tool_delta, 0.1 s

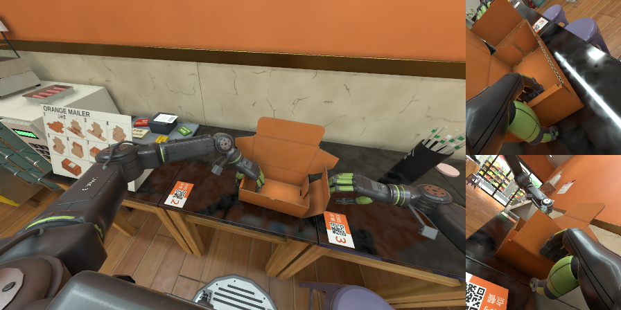R 344 471 284, -59 76 25, -73 -64 24, 46, tips 15 17 124, 21 77 125, 4 78 125, -13 77 122, -28 80 110. L 63 534 366, 3 100 0, -95 3 31, 56, tips 15 -11 125, 22 -83 126, 4 -81 125, -13 -82 122, -28 -85 109. Base. Camera 550, 0 70 72, 100 0 0

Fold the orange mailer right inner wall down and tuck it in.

R500523503502504499502t500500500i500500500m500503500r500501500l500500500 L502502509497501500501t500500499i500503500m500494502r500500500l500500500 B500500500
